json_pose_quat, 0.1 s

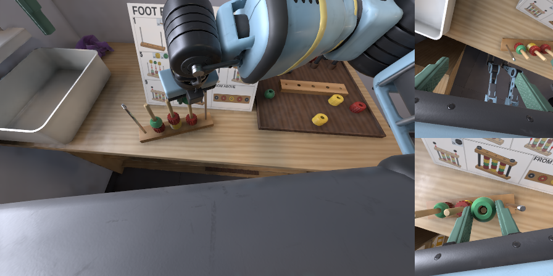R 487 21 909, 40 13 -91, 29 -96 0, 38. L 498 295 1085, -9 0 -100, 0 -100 0, 110. Base. Head -6 63. Camera 204 -6 1202, 45 -4 -89, -10 -100 0
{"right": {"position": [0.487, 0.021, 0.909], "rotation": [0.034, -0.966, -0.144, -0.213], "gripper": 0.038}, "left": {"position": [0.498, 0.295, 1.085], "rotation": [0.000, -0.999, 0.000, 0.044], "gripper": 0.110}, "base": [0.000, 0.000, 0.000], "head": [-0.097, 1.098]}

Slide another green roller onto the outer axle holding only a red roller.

{"right": {"position": [0.487, 0.021, 0.873], "rotation": [0.035, -0.966, -0.145, -0.214], "gripper": 0.032}}
